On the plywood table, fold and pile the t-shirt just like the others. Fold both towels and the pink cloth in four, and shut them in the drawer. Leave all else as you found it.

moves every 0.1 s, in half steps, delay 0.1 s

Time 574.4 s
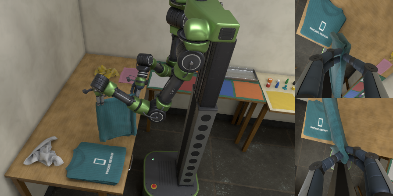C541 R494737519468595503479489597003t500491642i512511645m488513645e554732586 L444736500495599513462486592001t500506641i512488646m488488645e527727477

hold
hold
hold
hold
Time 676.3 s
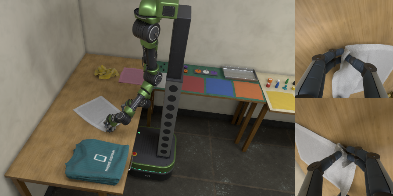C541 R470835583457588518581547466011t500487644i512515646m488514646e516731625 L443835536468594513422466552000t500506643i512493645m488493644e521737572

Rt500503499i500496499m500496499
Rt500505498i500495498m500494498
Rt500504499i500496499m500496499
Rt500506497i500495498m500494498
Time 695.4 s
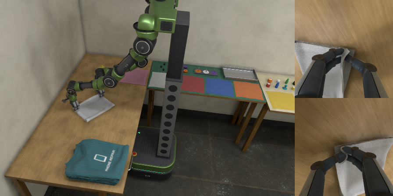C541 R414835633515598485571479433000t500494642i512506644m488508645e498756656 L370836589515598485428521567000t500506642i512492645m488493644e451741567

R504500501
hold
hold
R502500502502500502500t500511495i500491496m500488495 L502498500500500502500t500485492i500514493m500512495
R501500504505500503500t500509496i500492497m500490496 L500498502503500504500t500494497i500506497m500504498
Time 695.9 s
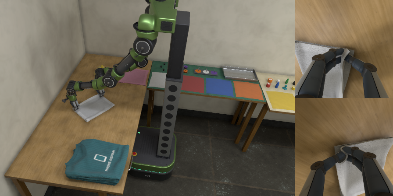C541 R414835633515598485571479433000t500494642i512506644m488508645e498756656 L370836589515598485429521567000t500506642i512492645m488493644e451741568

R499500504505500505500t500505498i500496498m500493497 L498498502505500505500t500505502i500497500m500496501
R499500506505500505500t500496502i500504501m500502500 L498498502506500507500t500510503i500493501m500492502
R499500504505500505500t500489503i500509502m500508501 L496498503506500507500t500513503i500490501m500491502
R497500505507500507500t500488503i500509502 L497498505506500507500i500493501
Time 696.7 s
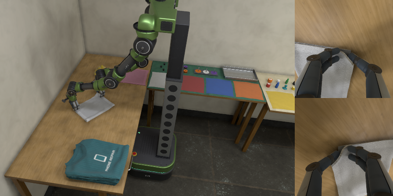C541 R413836635509599491572487432021t500480645i512518646m488518646e499757656 L368836590509599491428513568022t500520646i512481647m488481647e453743566

R497500505506500507500t500495500i500506500m500506500 L497498505506500507500t500505500i500495500m500495500
R497500505505500505500t500496500 L497498507506500507500
R494500509507500507500 L494500509507500507500i500497500m500497500
R490500512507500507500i500502500m500502500 L492500510507500507500i500498500m500498500
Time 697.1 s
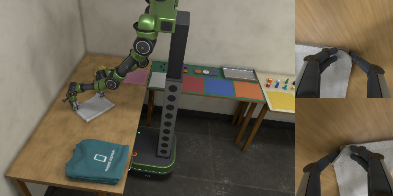C541 R412836636506600494572492432033t500474645i512524647m488524647e500757656 L367836591506600494427508568033t500526646i512476647m488476647e455744566

R486500513508500509500 L488500513508500509500
R487500515508500509500t500499500 L487500515508500509500t500501500i500499500m500499500
R487500515508500511500 L487500515508500511500
R487500515510500510500m500501500 L487500517510500510500
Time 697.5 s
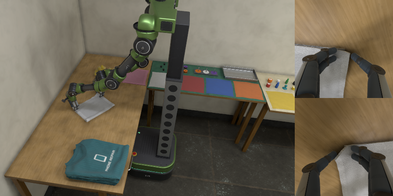C541 R409836638501600499573498431036t500473645i512526647m488526647e500757656 L365836594501600499427502568036t500527646i512474647m488474647e454743566

R487502517510500510500 L487500515510500510500
R487500515510500508500 L489498515508500509500
R490492512 L492490510
R495480507t500499500i500501500m500501500 L497480507503500504500t500501500i500499500m500499500
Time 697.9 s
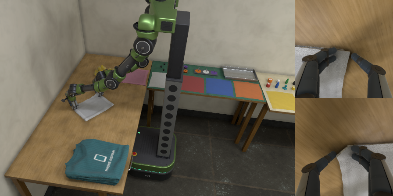C541 R407836640496600504573506431037t500473645i512526647m488527647e499757656 L362836596496600504427495568037t500527646i512474647m488474647e454743566

R500468502 L502468502
R506460499t500499500i500502500 L504458499t500502500i500498500
R507454496t500499500i500501500 L505452497t500501500m500499500
R509450494t500499500i500501500m500501500 L509450494t500501500
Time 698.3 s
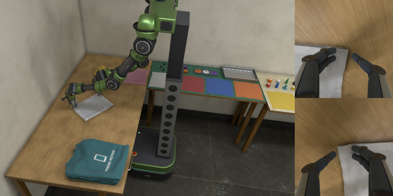C541 R406832641495600505573507432038t500472645i512528647m488527647e501757656 L362832597495600505427493568039t500529646i512473647m488473647e457746565

R511450492 L510448490500500498500
R514450487498500498500t500499500i500501500 L516450487i500499500m500499500
R517452482 L519450484497500496500
R522452479497500496500 L524454479
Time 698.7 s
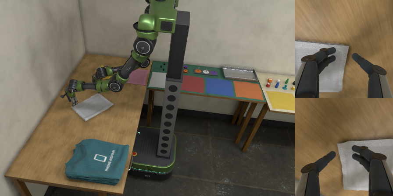C541 R408825640495600505573507432040t500471645i512528647m488528647e503757657 L363824595496600505427494568040t500529646i512472647m488472647e461748564

R526456476 L526456476
R528462476498500498500t500499500m500501500 L528462476498500498500t500501500m500499500
R526470476498500498500 L526468478498500498500
R522476479 L523476481
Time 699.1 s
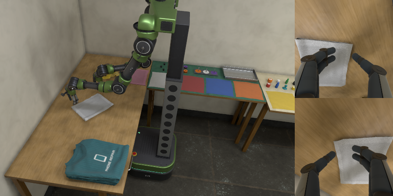C541 R412817635497600503573505431041t500470645i512529647m488529647e506758657 L368817591497600503427495568041t500530646i512471647m488471647e467751562

R516484487 L516484487
L509492492
hold
hold
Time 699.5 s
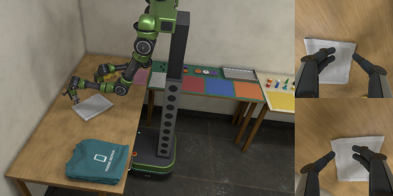C541 R414815633497600503573504431042t500470645i512529647m488529647e506758657 L370815589497600503427496568042t500530646i512471647m488471647e469752561

hold
R498496500493510504500 L499494494493508504500
R492496502486518509500 L498492488486514509500
R484494499480526512500 L494490481480520514500
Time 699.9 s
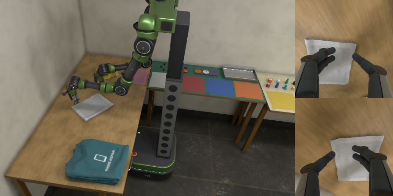C541 R413814633496600500570503429042t500470645i512529647m488529647e507758657 L369814588496600500429497571042t500530646i512471647m488471647e469752561

R477496497478528513500 L491492475478522515500
R474496493478528513500 L488492472478524515500
R472496493478528513500 L486492470478524513500
R470494494478530515500 L485492468476524513500
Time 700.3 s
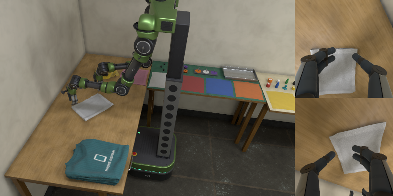C541 R409814632488599489558498419042t500470645i512529647m488529647e506758658 L367813584487599489439501579042t500530646i512471647m488471647e470753561

R466492495477530515500 L483490469476526513500
R467492497476532513500 L484490471477526515500
R465490497476532513500 L484488471477526515500
R465490499476532513500 L484488473474526513500
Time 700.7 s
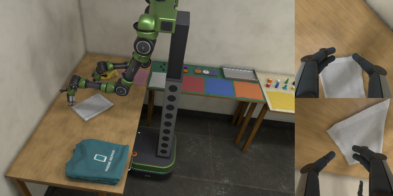C541 R403813631478595479543490410042t500470645i512529647m488529647e504758658 L364812578477595479451508587042t500530646i512471647m488471647e471753561

R464488501477532515500 L482484473474526513500
R464488503477534515500 L481484475474528513500
R462486504477534515500 L481482475474528513500
R462484506474534513500 L481482475474528513500
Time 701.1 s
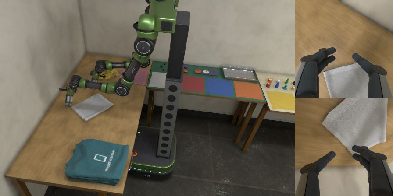C541 R397811631466590472527481406042t500470645i512529647m488529647e503758658 L360809574466589470463517591042t500530646i512471647m488471647e471753560

R463484508474534513500 L481480477474530513500
R461482510474536513500 L482480479472530514500
R462482512474536513500 L482478481472530512500
R460480514474538513500 L480478484472530512500
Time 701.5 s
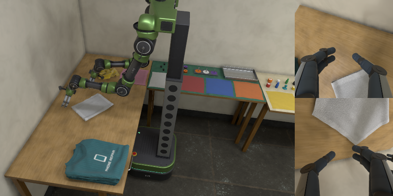C541 R390808632453582468510469406042t500470645i512529647m488529647e501757658 L357806570454581463477529593042t500530646i512471647m488471647e472753560

R460480516474538513500 L481476486472530512500
R461480518474538513500 L481476487472532512500
R463480520474538513500 L482476489472532512500
R464480522474538513500 L482476491471532510500
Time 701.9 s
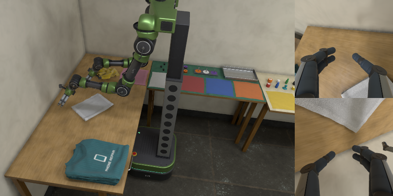C541 R383805635441574467493455411042t500470645i512529647m488529647e499757659 L353802568443572460491543590042t500530646i512471647m488471647e472753560

R462478524474540513500 L482476493471532510500
R462478526474540513500 L483474497471534510500
R465478528474540513500 L484474499471534510500
R468478531474540513500 L486476501471534510500
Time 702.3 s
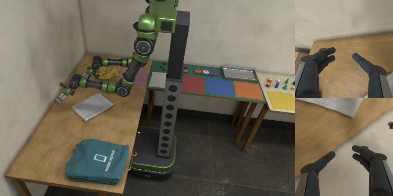C541 R376802639429564472478442422042t500470645i512529647m488529647e497756659 L349798567432562462505556583042t500530646i512471647m488471647e473753560

R468478533474540511500 L486476503469534510500
R468478535472540512500 L487476507469534508500
R470478535472542512500 L488476511469536508500
R473480536472542512500 L488476513471536508500
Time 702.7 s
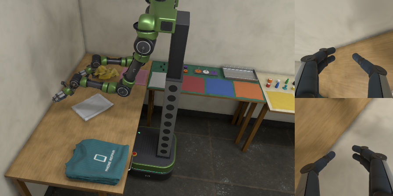C541 R371798644419555480467429438042t500470645i512529647m488529647e495756660 L347794568422552466516570570042t500530646i512471647m488471647e473754560

R473480536474542511500 L491476514471536508500
R475482538474540511500 L491478516471536508500
R477482539474542511500 L494478520469536506500
R480482541471542510500 L494480522469536506500
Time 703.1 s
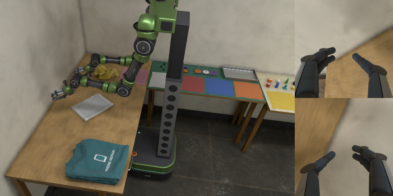C541 R366795651413548492459419458042t500470645i512529647m488529647e493755660 L345791570413544475526581553042t500530646i512471647m488471647e474754560

R481484538471542510500 L495480524469538506500
R483484538471542510500 L497482525471538506500
R485486538471542510500 L499484527470538504500
R488486539471542508500 L502484528470538504500
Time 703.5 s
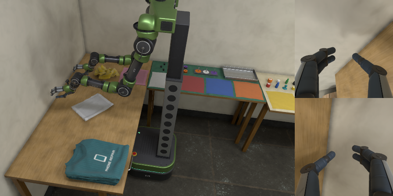C541 R362793657410543506457412482042t500470645i512529647m488529647e491755661 L344788575408538487532589532042t500530646i512471647m488471647e474754561

R490488539471542508500 L502486530468538504500
R491490538473540508500 L504486532468538504500
R493492534473538508500 L504488532470536504500
R497494525481528506500 L505492525480526502500
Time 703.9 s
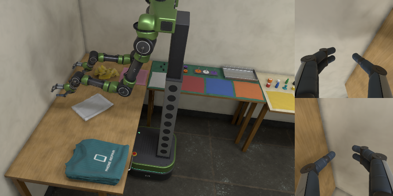C541 R361791664411541520459409506042t500470645i512529647m488529647e489754661 L344786580406534501534594509042t500530646i512471647m488471647e475754561

hold
L503498505496506501500
hold
hold
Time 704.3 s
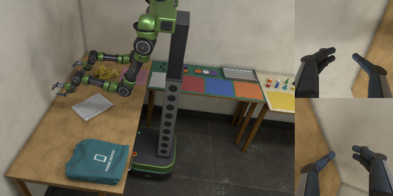C541 R360791666412541524461409513042t500470645i512529647m488529647e489754661 L344786582406534505534594502042t500530646i512471647m488471647e475754561

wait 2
R500498510490514502500 L506498511490512500500
R498496521482526504500 L509496523480524502500
R498496529475536505500 L513494532472534502500
R500498529473540506500 L513494536470538502500
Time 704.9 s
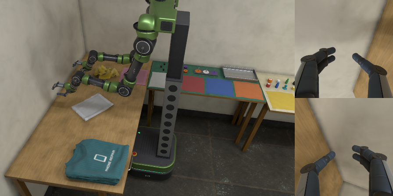C541 R360791668414541529464409521042t500470645i512529647m488529647e488754662 L345786584407534510534594493042t500530646i512471647m488471647e476754561

R502500528470540504500 L516496538470540502500
R503500526470540504500 L518498539470540502500
R505500524470540504500 L520500539469540500500
R506502521470540504500 L522502538469540500500
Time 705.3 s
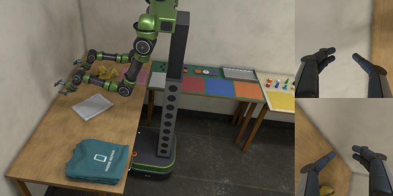C541 R360791672421545541473414543042t500470645i512529647m488529647e486753662 L347785590410536525529591471042t500530646i512471647m488471647e476755562

R508504519470540504500 L524504536469538500500
R509504516470540504500 L526504536469538500500
R509506513472538502500 L528506535469538500500
R510506510472538502500 L528506535469540498500
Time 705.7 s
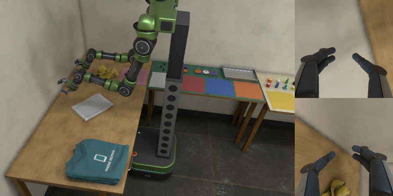C541 R361792676430551550487422561042t500470645i512529647m488529647e485752663 L351786597417542537520584450042t500530646i512471647m488471647e477755563

R509506506471538500500 L529506533469540498500
R511506504469538500500 L531506531469540498500
R513506502469536500500 L533508530471538498500
R514508499469536500500 L535510530471538498500
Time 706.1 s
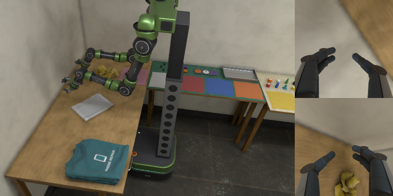C541 R363793677441560554501433575042t500470645i512529647m488529647e483751663 L355788602427550546508574433042t500530646i512471647m488471647e478755563

R513510495471536500500 L534510528471538498500
R513510493471536500500 L534510526471538498500
R512508489471536498500 L535510523471538498500
R512508487471534498500 L535510523471538498500
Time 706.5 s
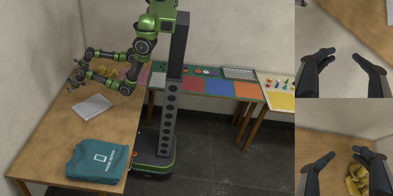C541 R365795676452569555517446583042t500470645i512529647m488529647e481751663 L361790607438559552493562422042t500530646i512471647m488471647e478755564

R511506485471534496500 L537510519471538498500
R513508483471534496500 L536510517471536498500
R513506481471534496500 L538510517471536496500
R514508479471532496500 L538510515471536496500
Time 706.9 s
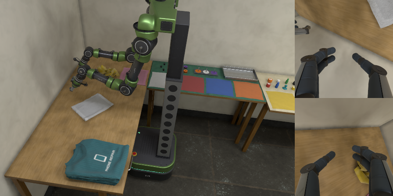C541 R367797674464578551533460586042t500470645i512529647m488529647e479750663 L367792610450568553477549416042t500530646i512471647m488471647e479755565

R511506475473532495500 L537510513471536496500
R511504473473530495500 L537510511471536496500
R511504471473530495500 L537508509473534495500
R511502471473530495500 L536508507473534495500
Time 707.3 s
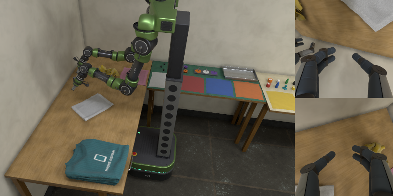C541 R369799670475587543547472584042t500470645i512529647m488529647e478749663 L373794612462578550460535415042t500530646i512471647m488471647e480755566

R512502469472530493500 L536506505473534497500
R512500467472530493500 L533506503473534497500
R509500465472528493500 L533506501473532495500
R509498465472528493500 L533506500473532495500
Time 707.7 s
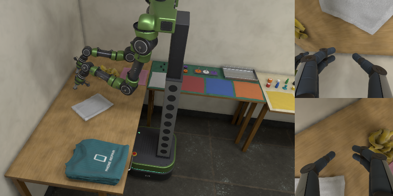C541 R371799664484593532560483578042t500470645i512529647m488529647e476748663 L378796613473586543445523420042t500530646i512471647m488471647e481756567

R507498466474528493500 L533504500474530495500
R509496463474528491500 L532504498474530495500
R507496464474526491500 L530502496474530495500
R507494464474526491500t500501500i500499500m500499500 L530500496474530495500m500501500
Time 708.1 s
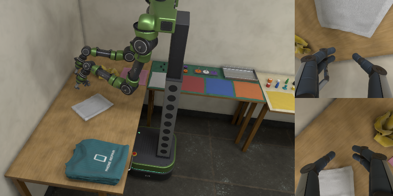C541 R372799658492598520571491570042t500470645i512529647m488529647e475748663 L383797613482592534433514427042t500530646i512471647m488471647e482756567

R507494464474524493500i500500499 L527500494474530495500
R507492462474524493500i500500499 L527500492475528497500
R505490462476524491500i500501500 L527498492475528497500
R505488462476524491500i500500501 L525498493477526497500
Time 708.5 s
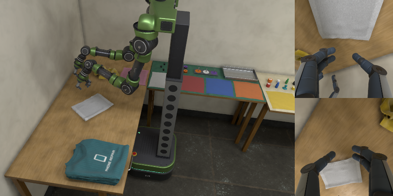C541 R373799652499600506580497560041t500470645i512528646m488528647e474747662 L388797611489597523422506438042t500530646i512471647m488472647e483756568

R505488462478522490500 L523496491476526495500
R503490465478520492500 L521496492478524494500
R503492475484514493500 L515496495483518497500
hold
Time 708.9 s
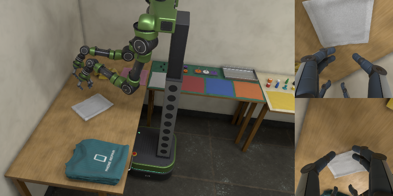C541 R373797646504600493587500550040t500471645i512528647m488528647e473746662 L391797610494599511414501450042t500530646i512471647m488472647e483756568

hold
L502498500500500500500
hold
R502498500
hold
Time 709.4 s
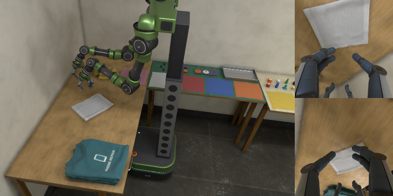C541 R373797645505599491588500548040t500471645i512528647m488528647e472746662 L392797610495599509412500452042t500530646i512471647m488472647e483756569

hold
hold
R504498497
hold
hold
R502498500
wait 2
B500500504
B501499517
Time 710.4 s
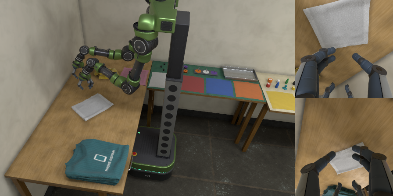C541 R373797645505599491588500548040t500471645i512528647m488528647e472746662 L392797610495599509412500452042t500530646i512471647m488472647e483756568

B501498535
B502498551
B502498561
B503497566
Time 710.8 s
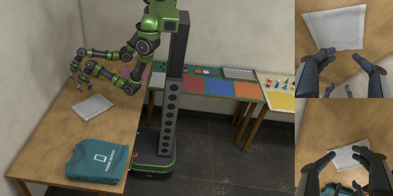C541 R370797631506599491583500556040t500471645i512528647m488528647e467746657 L392797598494599508417499444042t500530646i512471647m488472647e486756565

B503497564
B502498556
B501499543
L504498501 B501499526
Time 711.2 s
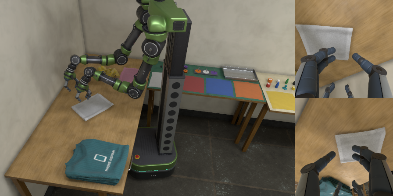C541 R367797599508599493571500571040t500471645i512528647m488528647e457746643 L395797571492599507430500429042t500530646i512471647m488472647e495756557

hold
hold
hold
hold
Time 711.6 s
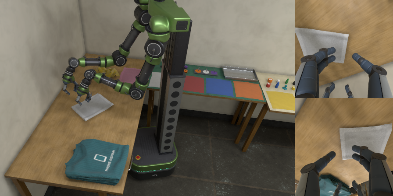C541 R368797595508599493568500573040t500471645i512528647m488528647e456746642 L396797567492599507432500427042t500530646i512471647m488472647e496756557

hold
hold
R502502500 L502502500
R502514500e496514499 L502514500e496514501
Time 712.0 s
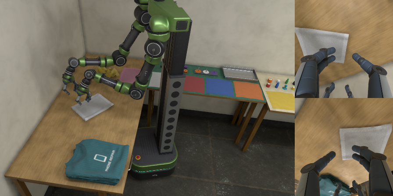C541 R367797595508599493568500573040t500471645i512528647m488528647e456746642 L396797567492599507432500427042t500530646i512471647m488472647e496756557

R502532502e498532498 L502532502e498532500
R502552502e498548498 L502552500e498548500
R502564500e498554498 L502564500e498554500
R502564500e498554498 L502564500e498556500
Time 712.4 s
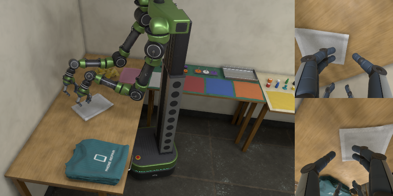C541 R368802595508599493568500573040t500471645i512528647m488528647e456752642 L396802568492599507432500427042t500530646i512471647m488472647e496762557

R502558500e498554498 L502558500e498556500
R502550500e498554498 L502550502e496556501
R502538502e496552499 L502538502e496552501
L502522502
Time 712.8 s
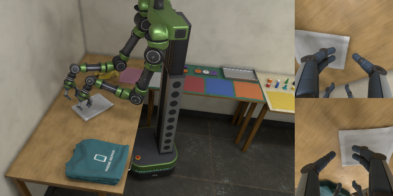C541 R367812595508599493568500573040t500471645i512528647m488528647e456761642 L396812567492599507432500427042t500530646i512471647m488472647e496771557

hold
R502500500
L502500500
hold
hold
